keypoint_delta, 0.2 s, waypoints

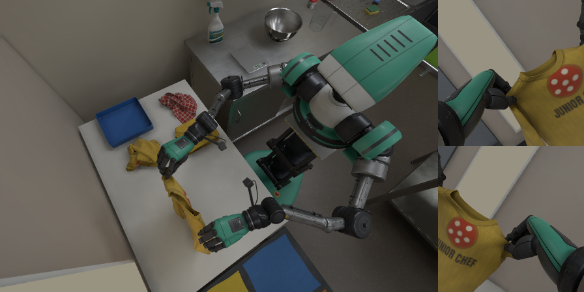R -139 699 227, -45 70 -55, -50 -71 -50, 0, tips 17 36 124, 23 51 126, 3 49 126, -13 47 122, -28 49 109. L -12 700 37, -65 71 -26, 66 70 26, 0, tips 14 -41 125, 21 -51 126, 3 -51 126, -13 -47 122, -27 -49 109. Base. Camera 1916, 5 90 43, 100 -5 0

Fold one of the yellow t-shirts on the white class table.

R519516511500501500500501500t502533484i496478490m502490494r500501500l500500500 L518516511503504502497498499t505465482i497521490m501510495l500500500
